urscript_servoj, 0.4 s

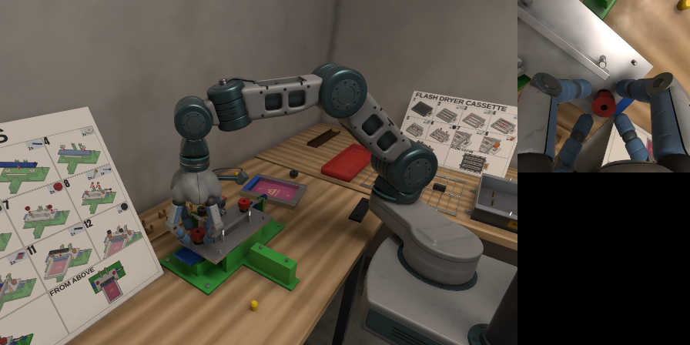R joints 37 -85 42 66 0 73 -35, 516 259 104, 0 0 -100, 13 99 0, 48, tips 0 -33 158, 34 0 157, 0 33 158, -33 0 157. Torso joints 584. Base. Camera 78 683 551, 50 -75 -44, -82 -57 5
servoj([0.6508, -1.4869, 0.7287, 1.1468, -0.0044, 1.2699, -0.6036])
rq_move(179)
set_thumb([0.000, -0.033, 0.158])
set_index([0.034, 0.000, 0.157])
set_middle([0.000, 0.033, 0.158])
set_ring([-0.033, 0.000, 0.157])
set_torso([0.584])
set_base([0.000, 0.000, 0.0000])

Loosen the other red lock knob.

rq_move(201)
set_thumb([0.000, -0.026, 0.158])
set_index([0.027, 0.000, 0.157])
set_middle([0.000, 0.025, 0.158])
set_ring([-0.028, 0.000, 0.157])
set_base([0.000, 0.000, -0.0003])
